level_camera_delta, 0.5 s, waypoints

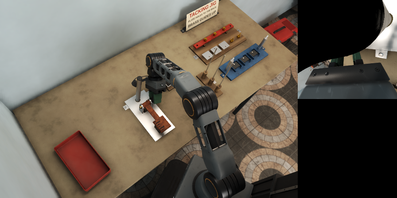R 111 1037 549, 6 77 -64, -49 58 65, 25. Base. Camera 1088, 7 88 47, 100 -8 0

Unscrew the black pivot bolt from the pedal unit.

R494500504580499564513
